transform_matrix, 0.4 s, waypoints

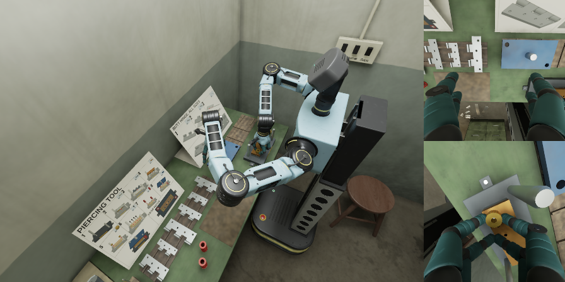R 266 5 72, 0 0 -100, 91 -42 0, 19, tips 19 -18 130, 19 17 130, -19 6 126, -19 -5 126. L 424 237 221, 0 0 -100, 0 -100 0, 112, tips 19 66 131, 19 -66 131, -19 -66 131, -19 66 131. Base. Camera 84 742 1002, 37 -54 -75, -87 -49 -8
right matrix: 0.423 0.906 -0.003 0.266 0.906 -0.423 0.002 0.005 0.000 -0.004 -1.000 0.072; gripper: 0.019; thumb: 0.019 -0.018 0.130; index: 0.019 0.017 0.130; middle: -0.019 0.006 0.126; ring: -0.019 -0.005 0.126
left matrix: 1.000 0.000 -0.002 0.424 0.000 -1.000 0.000 0.237 -0.002 0.000 -1.000 0.221; gripper: 0.112; thumb: 0.019 0.066 0.131; index: 0.019 -0.066 0.131; middle: -0.019 -0.066 0.131; ring: -0.019 0.066 0.131
base: 0.000 0.000 0.000

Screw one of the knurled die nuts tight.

right matrix: 1.000 0.029 -0.002 0.254 0.029 -1.000 0.000 0.021 -0.002 0.000 -1.000 0.072; gripper: 0.004; thumb: 0.018 0.012 0.114; index: 0.019 -0.025 0.100; middle: -0.019 -0.024 0.105; ring: -0.019 0.024 0.105
left matrix: 1.000 0.000 -0.001 0.424 0.000 -1.000 0.001 0.237 -0.001 -0.001 -1.000 0.221
base: 0.000 -0.001 0.000
